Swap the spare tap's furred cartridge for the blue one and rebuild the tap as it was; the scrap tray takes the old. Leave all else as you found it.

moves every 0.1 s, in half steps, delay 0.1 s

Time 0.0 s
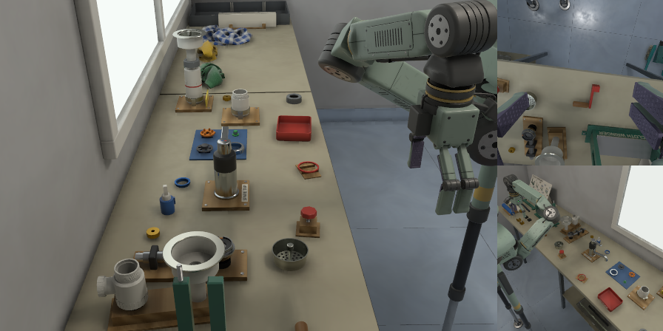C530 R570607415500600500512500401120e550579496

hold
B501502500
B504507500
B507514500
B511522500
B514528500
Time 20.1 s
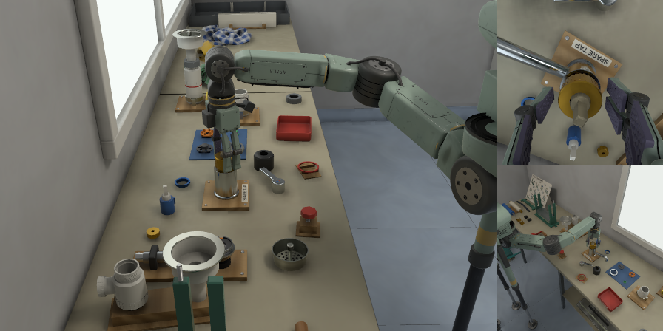C530 R485656530500600500547500412068e574606527

hold
hold
hold
hold
hold
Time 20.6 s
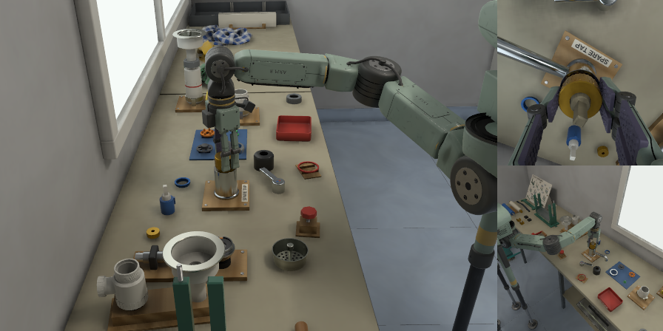C530 R485656530500600500547500412049e574606527

hold
hold
R500500500498500501490
hold
hold
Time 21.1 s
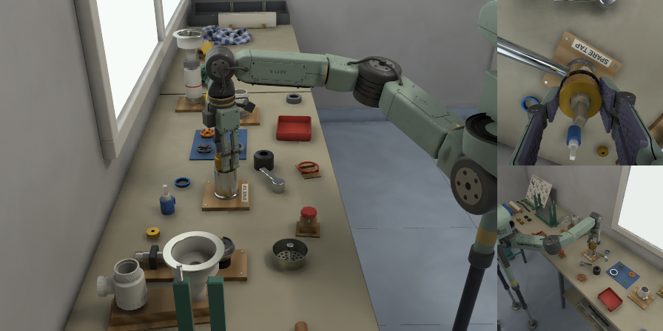C530 R485656530500600500547500412048e575606527

hold
hold
R500500500500466500500
R500500500500430500500
R500500500500404500500
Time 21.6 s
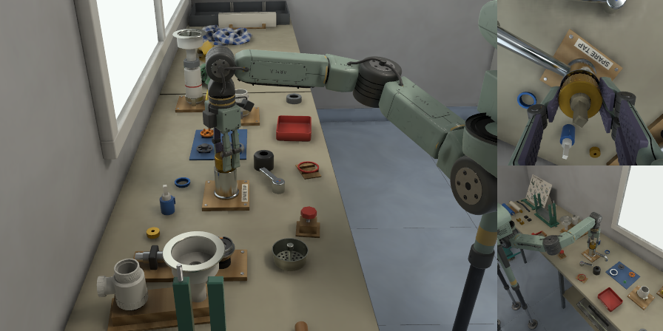C530 R485656530500600500568500427048e575607527

R500500500500390500500
R500500500500382500500
R502500499500384500500
R502500499500384500500
R502500499500384500500
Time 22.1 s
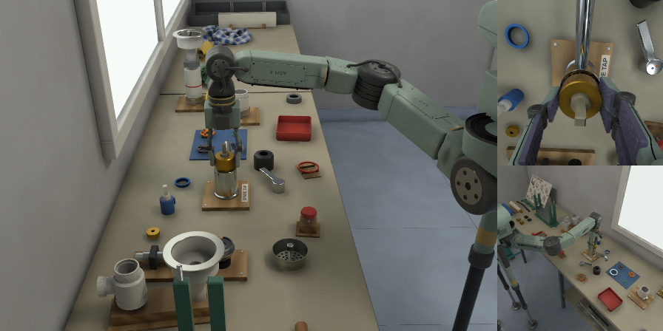C530 R485655530500600500597500526048e574608527

R500500500500382500500
R500500500500382500500
R500500500500382500500
R500500500500384500500
R500500500500382500500
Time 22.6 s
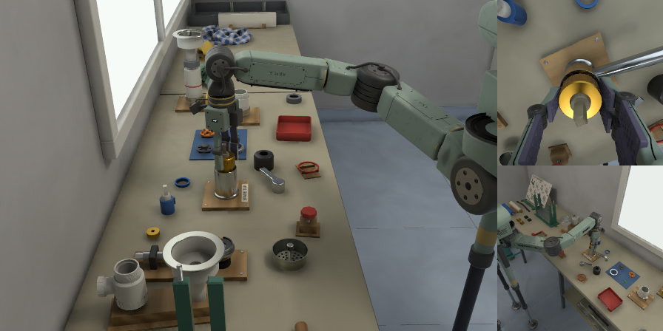C530 R485655530500600500521500598048e574610527

R500500500500380500500
R500500500500382500500e496512500
R500500500500380500500
R500500500500382500500
R500500500500382500500
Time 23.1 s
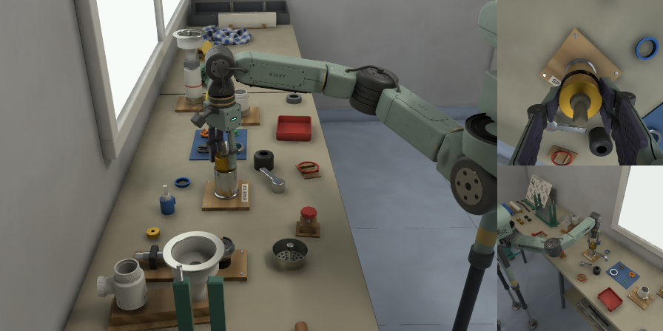C530 R485655530500600500421500561048e573612528

R500500500500382500500
R500500500500384500500
R500500500500382500500
R500500500500384500500
R500500500500396500500
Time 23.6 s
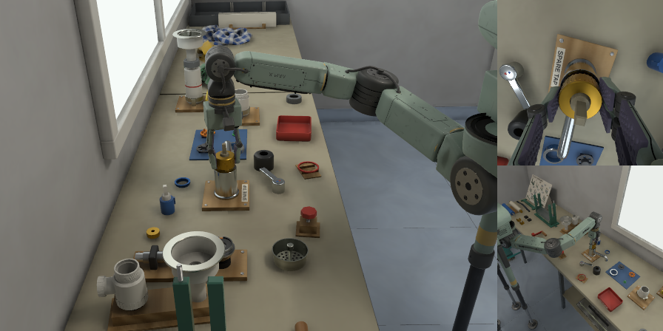C530 R485655530500600500410500457048e573612528

R500500500500420500510
R500500500500484500508
R500500500500550500500
R500500500500594500500
R500500500500610500500e497502499
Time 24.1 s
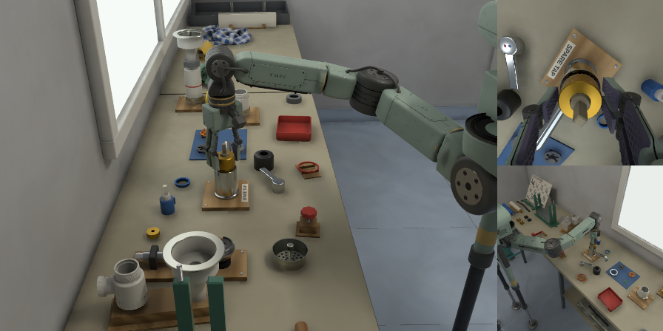C530 R485655530500600500408500462057e573612528

R500500500500616500500
R500500500500618500500
R500500500500618500500
R500500500500618500500
R500500500501618502500
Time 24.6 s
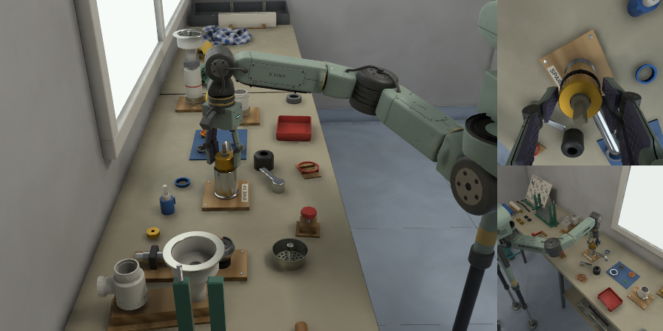C530 R485655530501600500425500566057e573611527

R500500500501616502500
R500500500500618500500
R500500500498618501500
R500500500500616500500e500502500
R500500500500618500500
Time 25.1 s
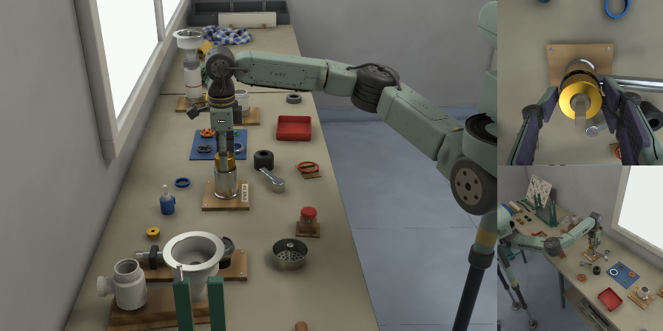C530 R485655530500600500515500599057e574610527

R499500498500616500500
R500500500500618500500
R500498500500616500500
R501500502500618500500
R500500500500616500500
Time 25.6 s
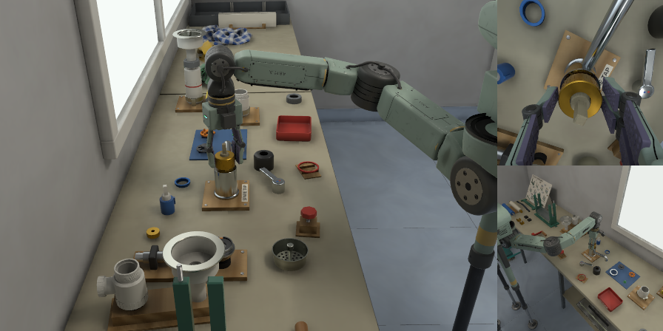C530 R485655530500600500598500520057e574608527

R500500500500618500500
R500500500500618500500
R500500500500616500500
R500500500500602500500
R500500500500576500487e500500500
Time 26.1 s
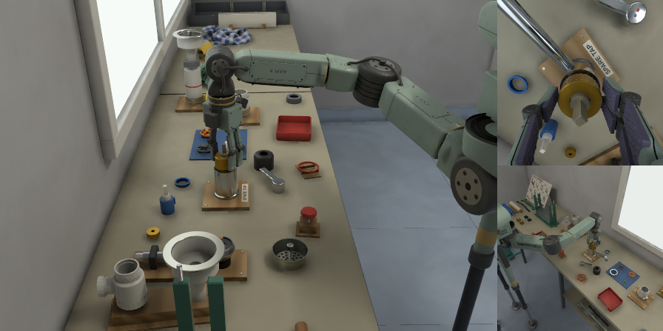C530 R485655530500600500564500424057e574606527

R500500500500514500500
R500500500500450500500
R500500500500408500500
R500500500500388500500
R502500499500384500500
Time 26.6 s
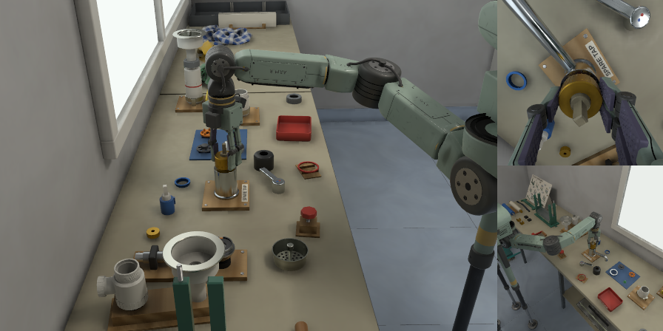C530 R485655530500600500592500461049e574607527

R502500499500384500494
R502500499500384500500
R502500499500382500500
R502500499500382500500
R502500499500382500500
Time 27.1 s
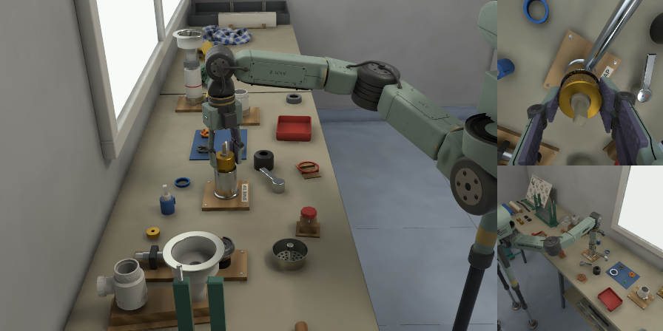C530 R485655530500600500577500564049e574609527

R502500499500382500500
R500500500500382500500
R500500500500382500500
R500500500500384500500
R500500500500382500500
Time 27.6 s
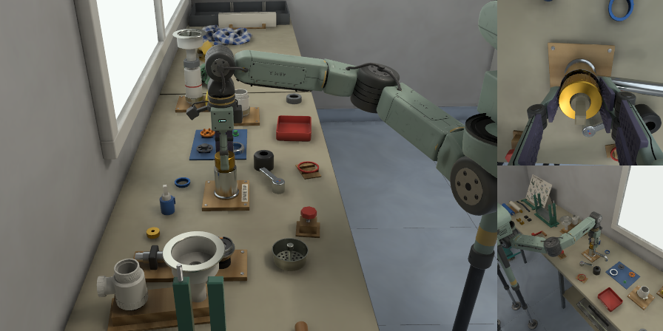C530 R485655530500600500475500597049e574610527

R500500500500382500500e498512501
R500500500500382500500
R500500500500382500500
R500500500500382500500
R500500500500380500500
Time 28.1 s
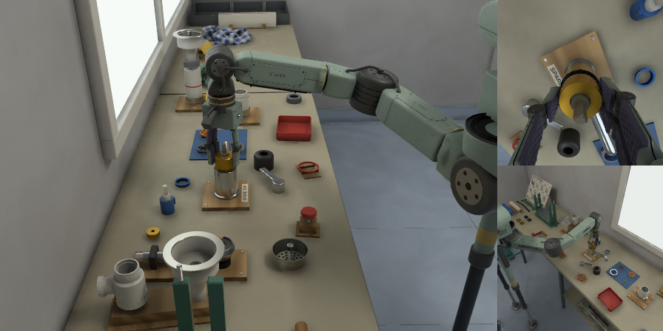C530 R485655530500600500402500520049e573612528

R500500500500384500500
R500500500500384500500
R500500500500398500500
R500500500500416500500
R500500500500452500500
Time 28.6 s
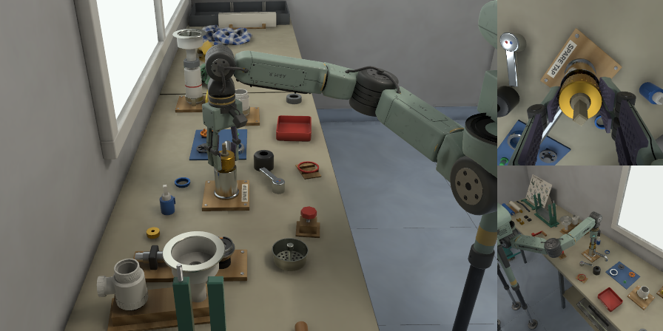C530 R485655530500600500428500430049e573612528

hold
hold
hold
R500500500500534500510e506478498
R500500500500568500508
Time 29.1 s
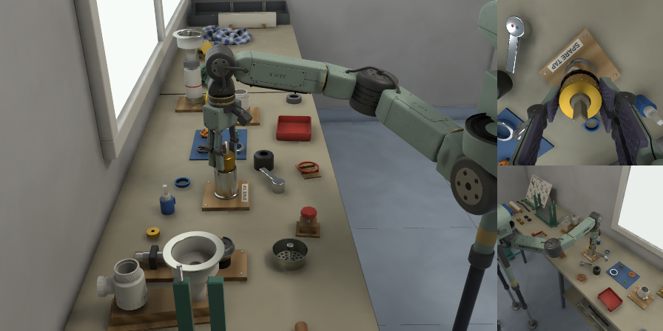C530 R485655530500600500427500432049e574611528

R500500500500592500500
R500500500500608500500
R500500500500614500500
R500500500500612500500
R500500500500614500500
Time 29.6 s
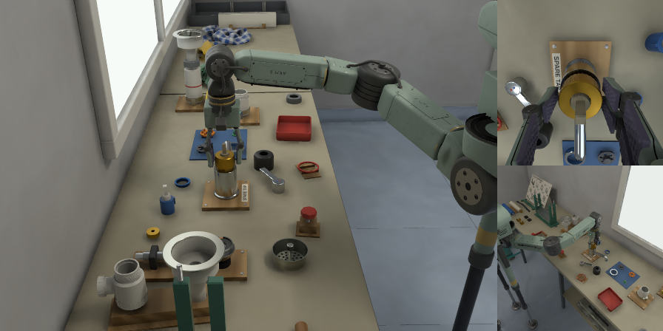C530 R485655530500600500402500522057e574608527

R500500500500616500500
R500500500500612500500
R500500500500612500500
R500500500501612502500
R500500500501614502500
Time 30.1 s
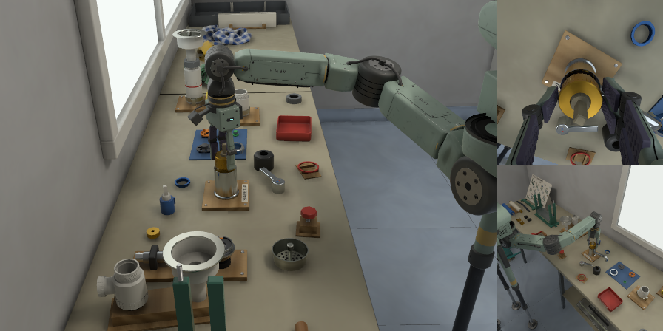C530 R485655530500600500473500596057e574605527

R500500500500614500500
R500500500500614500500
R500500500500614500500
R500500500500614500500
R500498500500614500500
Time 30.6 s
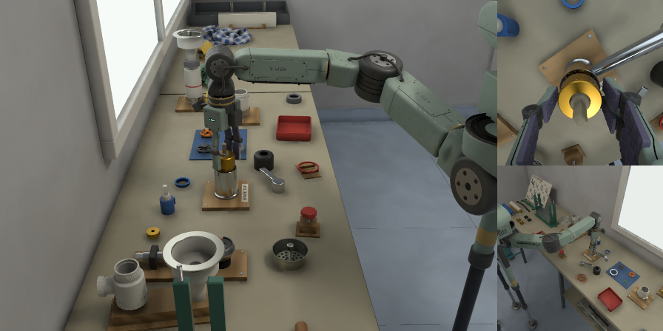C530 R485655530500600500572500570057e575602526

R500498500500614500500
R500500500500612500500e502496499
R500500500500614500500e501504502
R500500500500612500500
R500500500500612500500
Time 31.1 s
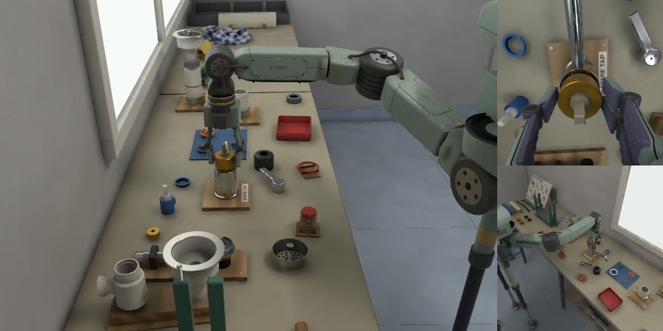C530 R485655530500600500595500470057e575600526

R500500500500600500500
R500500500500574500487
R500500500500510500500
R500500500500448500500
R500500500500408500500
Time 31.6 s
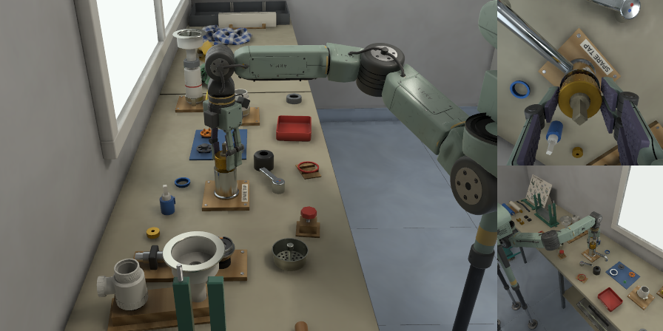C530 R485655530500600500580500440049e575599525

R500500500500390500500
R500500500500384500500
R500500500500382500494
R502500499500382500500
R502500499500380500500
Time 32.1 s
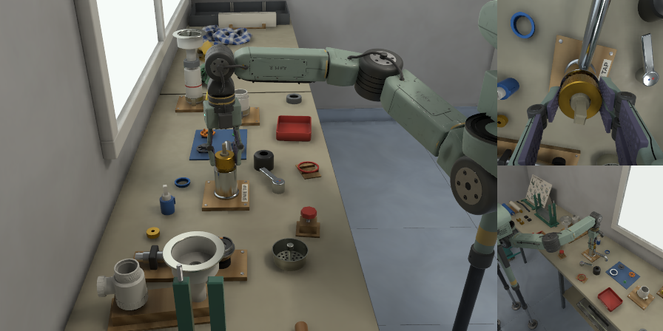C530 R485655530500600500590500543049e575602526

R502500499500384500500
R502500499500384500500
R502500499500382500500
R502500499500380500500
R502500499500384500500
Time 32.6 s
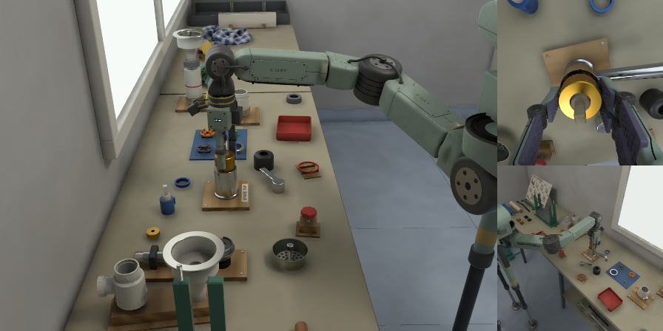C530 R485655530500600500500500600049e575605527

R502500499500384500500
R500500500500384500500
R500500500500382500500
R500500500502382499500
R500500500502384499500
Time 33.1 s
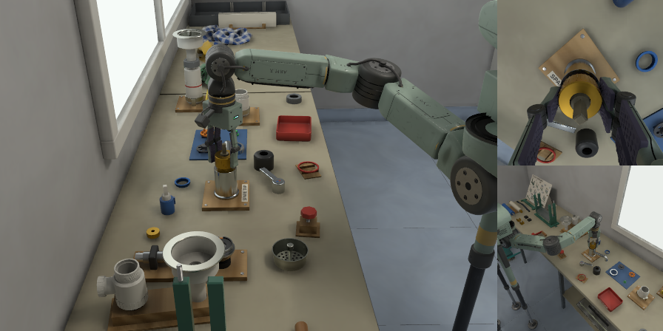C530 R485655530500600500411500545049e574607527

R501500502500382500500
R501500502500382500500
R500500500500384500500
R500500500500384500500
R500500500500398500500
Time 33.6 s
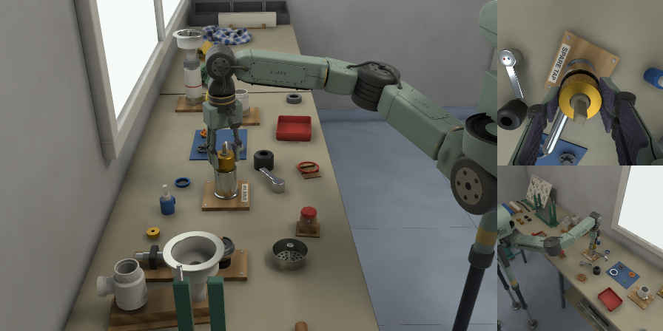C530 R485655530500600500413500450049e574609527

R500500500500414500500
R500500500500450500500
hold
hold
hold
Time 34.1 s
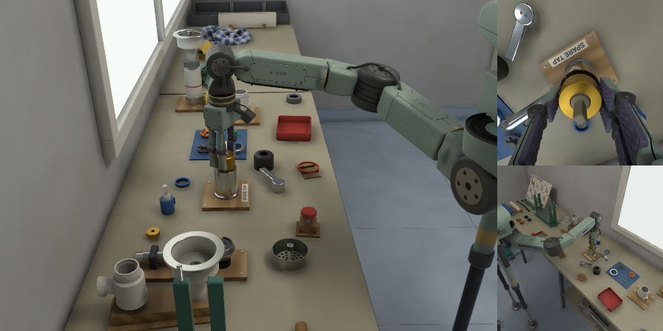C530 R485655530500600500449500414049e574610528

R500500500500534500510e500506500
R500500500500572500508
R500500500500596500500
R500500500500610500500
R500500500500616500500
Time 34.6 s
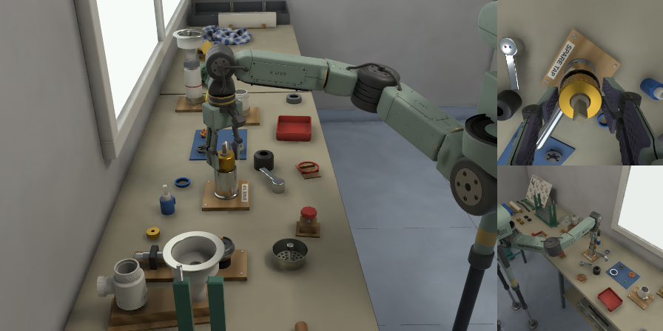C530 R485655530500600500406500465057e574610527

R500500500500618500500
R500500500500618500500
R500500500500616500500
R500500500500618500500
R500500500500616500500
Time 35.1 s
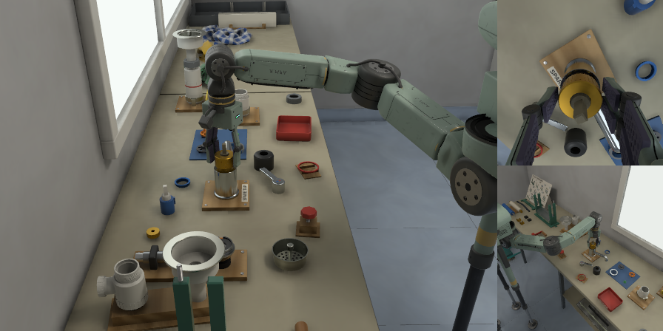C530 R485655530500600500427500568057e574607527

R500500500500618500500
R500500500500618500500
R500500500500620500500
R500500500501616502500e501500502
R500500500501618502500
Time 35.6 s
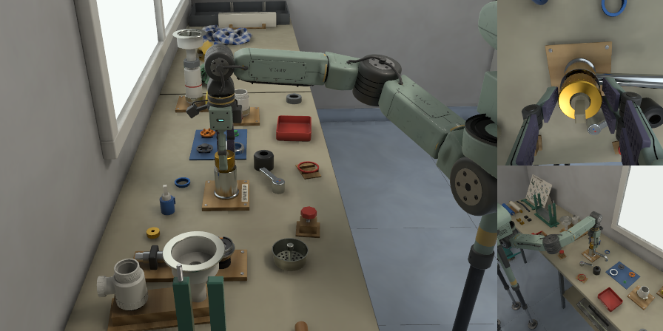C530 R485655530500600500529500596057e574605527

R500500500500616500500
R500500500500618500500
R500500500498618501500
R500500500500616500500
R500500500500616500500
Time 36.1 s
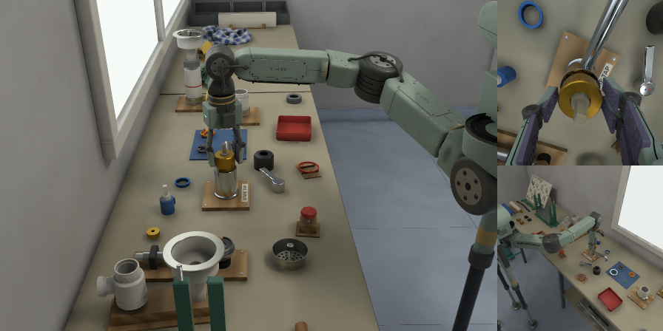C530 R485655530500600500599500516057e575602526

R500500500500616500500
R500500500500616500500
R500500500500604500500
R500498500500578500486
R500500500500514500500
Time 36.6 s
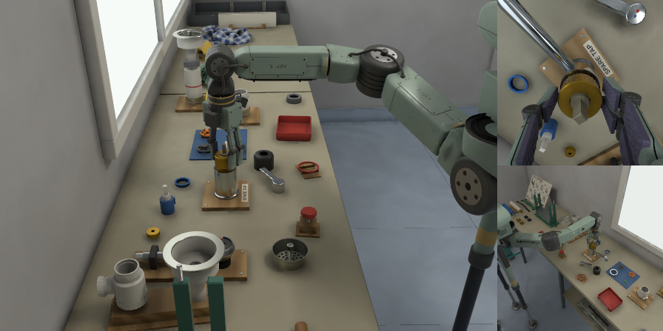C530 R485655530500600500569500428057e575599525

R500500500500450500500
R500500500500408500500
R502500499500390500500
R502500499500384500500
R502500499500382500500
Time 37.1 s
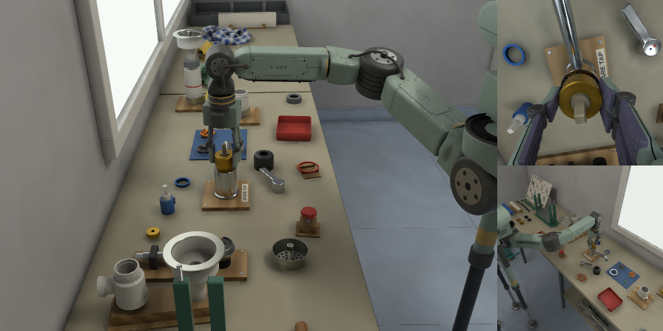C530 R485655530500600500600500499049e575601526

R502500499500380500500
R502500499500382500500
R502500499500382500500
R502500499500382500500
R502500499500384500500
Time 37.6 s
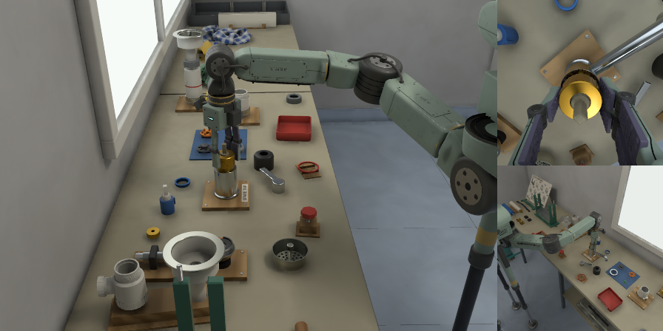C530 R485655530500600500545500589049e575604527

R502500499500380500500
R503500501502382499500
R501500502502382499500
R501500502502384499500
R501500502500384500500
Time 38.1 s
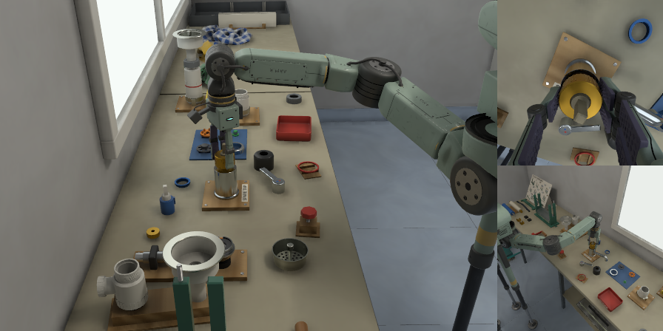C530 R485654530500600500439500580049e574607527

R500500500500382500500
R500500500500382500500
R500500500500384500500
R500500500500382500500
R500498500500382500500
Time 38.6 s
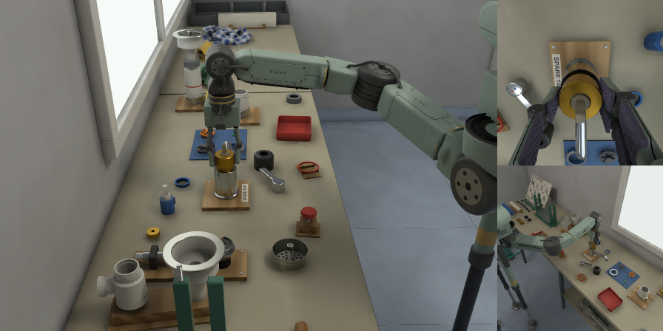C530 R485654530500600500402500480049e574609527

R500496500500386500500
R500494500500396500500
R500494500500418500500
R500498500500452500500
R500500500500484500500
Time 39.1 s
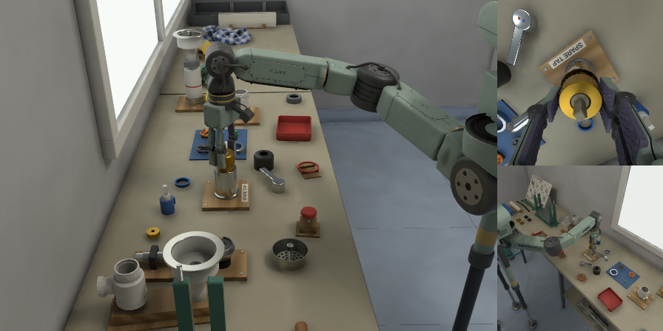C530 R485654530500600500448500414049e574610527

hold
R500498500
hold
hold
hold
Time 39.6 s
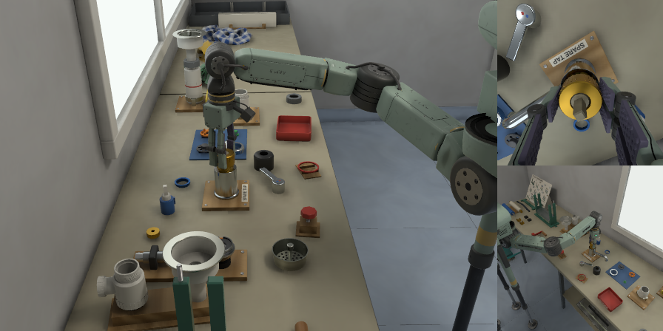C530 R485654530500600500449500414049e573610527

R501498502
hold
R500498500
hold
hold
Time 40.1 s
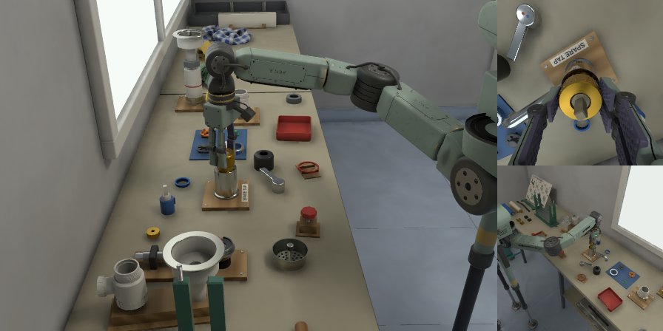C530 R485653530500600500449500414049e574609527

R500474500
R500448500
R500426500e497448485
R502420499e498442482
R508434495
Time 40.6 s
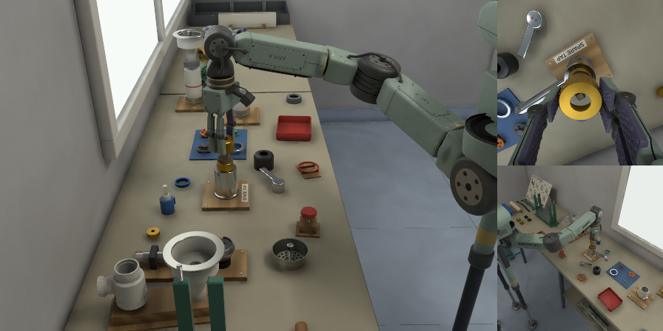C530 R485639530500600500449500414049e573600525

R517458486
R538484471
R556508457500500500500
R566538448
R572564442
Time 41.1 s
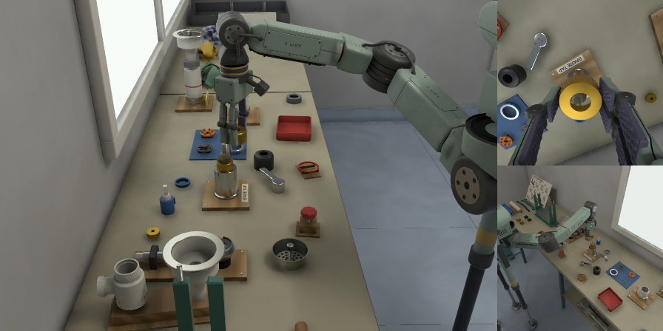C530 R497638521499600501449500414049e584599529

R568584447
R561598454
R545608463
R534610471
R523604480
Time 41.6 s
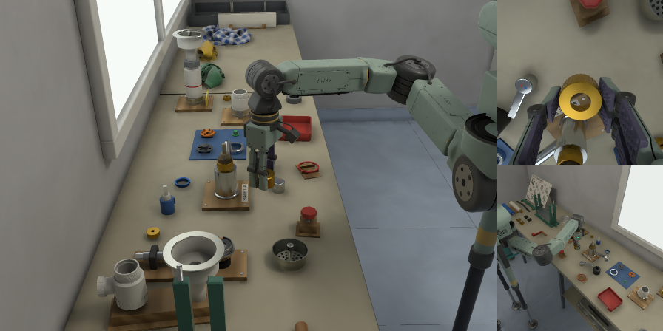C530 R511664509500600500449500414049e597611535

R512586490
R505560497
R502538499
R500518500
R500508500500500500520
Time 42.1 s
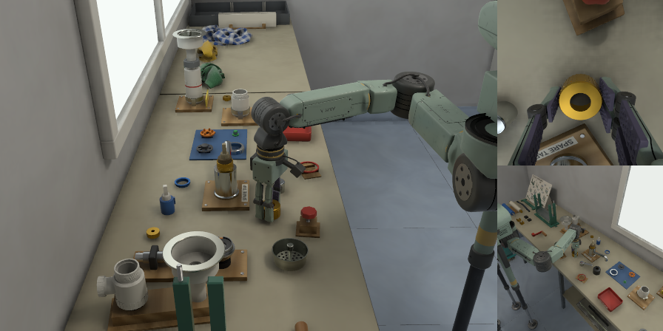C530 R513679508500600500449500414049e599619536

hold
hold
hold
hold
hold
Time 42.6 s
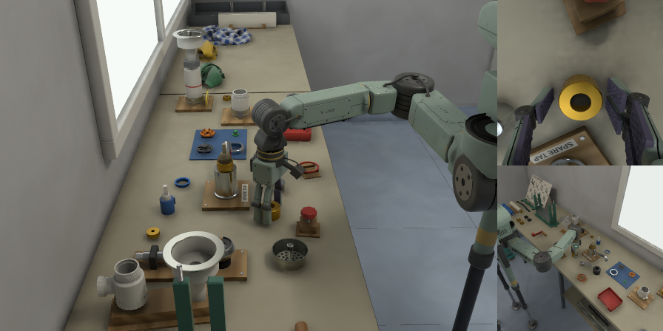C530 R513680508500600500449500414069e599619536

hold
hold
R500476500
R499450503501504502500
R499430510500526507500
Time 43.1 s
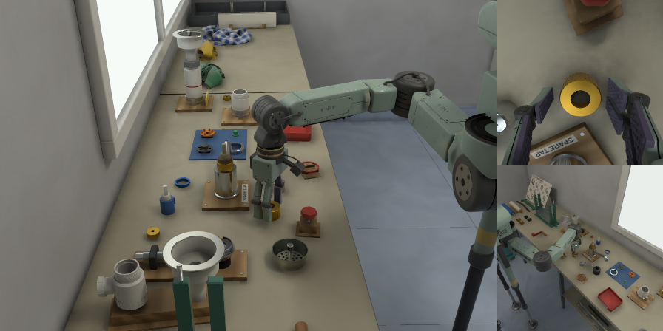C530 R512674508499600500448500415069e599616535

R500422519497552514500
R501426523492576522500
R499432524489594526461
R495440525484598527500
R490442525479598526500
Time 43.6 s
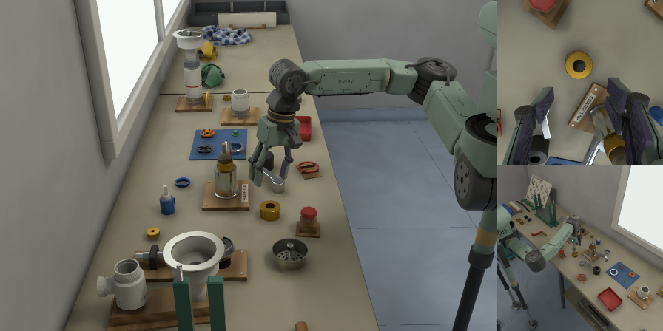C530 R512655514479598500406480471062e612609535

R489442526472596527500
R487442528468594528500
R484444530464592528500
R476446532456594528500
R467454533452590529500
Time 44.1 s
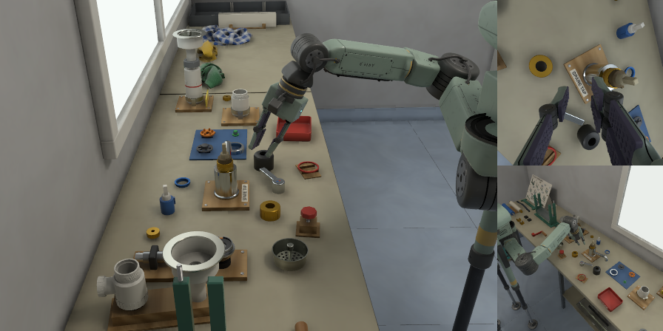C530 R508639522454589500430464562030e622608534

R460464533449586528500
R450484530445580526500
R441506526445574526500
R438530519460554519500
R443544508477530512500
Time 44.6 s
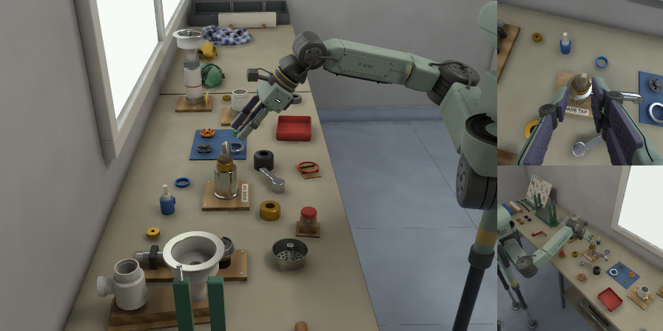C530 R493637530435576500495496600030e620614536

R455542500490512507500
R471534500
R484520498
R493508500502500499470
hold
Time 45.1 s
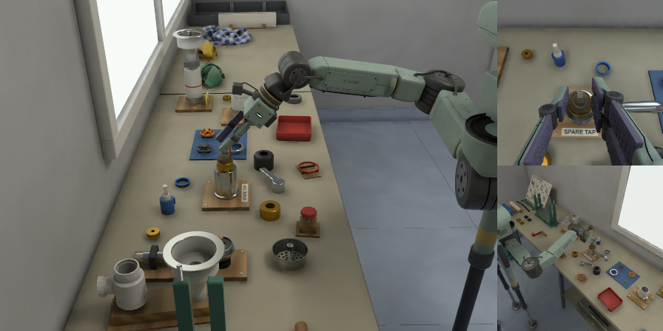C530 R486644530433574500500500600029e615618536

R500500500500500500500
hold
hold
hold
hold
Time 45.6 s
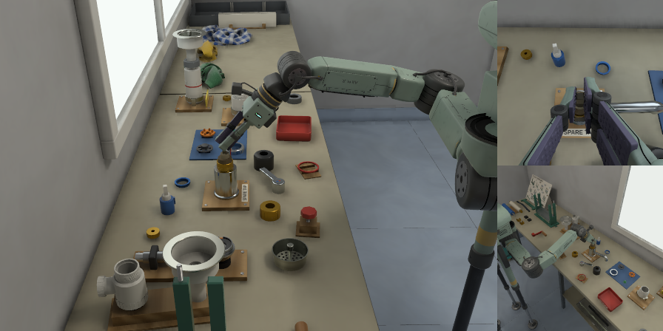C530 R486645530433574500500500600009e615618536

hold
hold
hold
R500490500
R500478500
